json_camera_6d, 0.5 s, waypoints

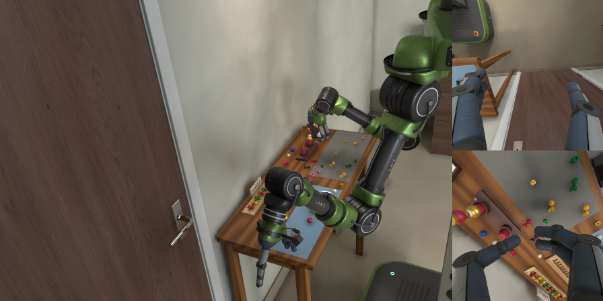R 415 -53 1852, 15 84 52, 45 41 -80, 20, tips 0 -19 130, 12 18 131, -12 18 131. L 134 304 1110, 15 85 51, -63 48 -61, 126, tips 0 75 145, 12 -74 147, -12 -74 147. Base. Camera 1880, -15 -85 -51
{"right": {"position": [0.415, -0.053, 1.852], "rotation": [0.882, -0.348, 0.318, 0.447, 0.408, -0.796], "gripper": 0.020, "thumb": [0.000, -0.019, 0.130], "index": [0.012, 0.018, 0.131], "middle": [-0.012, 0.018, 0.131]}, "left": {"position": [0.134, 0.304, 1.110], "rotation": [0.760, 0.236, -0.605, -0.633, 0.478, -0.609], "gripper": 0.126, "thumb": [0.000, 0.075, 0.145], "index": [0.012, -0.074, 0.147], "middle": [-0.012, -0.074, 0.147]}, "base": [0.000, 0.000, 0.000]}

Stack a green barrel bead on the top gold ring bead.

{"right": {"position": [0.426, 0.049, 1.845], "rotation": [0.777, -0.421, 0.468, 0.611, 0.329, -0.720], "gripper": 0.020, "thumb": [0.000, -0.019, 0.130], "index": [0.012, 0.018, 0.131], "middle": [-0.012, 0.018, 0.131]}, "left": {"position": [0.134, 0.304, 1.110], "rotation": [0.760, 0.237, -0.605, -0.633, 0.477, -0.610], "gripper": 0.126, "thumb": [0.000, 0.075, 0.145], "index": [0.012, -0.074, 0.147], "middle": [-0.012, -0.074, 0.147]}, "base": [0.000, 0.000, 0.000]}
